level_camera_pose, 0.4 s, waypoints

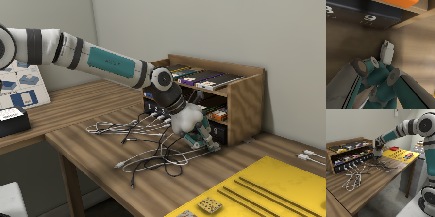R 100 439 858, 53 85 5, -7 10 -99, 5, tips 0 -4 143, -21 7 91, 7 11 148, 14 1 116, 9 -9 117. Base. Camera 459, -2 34 94, 100 7 0
R525610464553585505493510401005t500500500i500500500m500500500r500500500l500500500 B500500500

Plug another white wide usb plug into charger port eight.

R521609472561579505506502400000t500506497i501500502m498497498r499495496l503503495
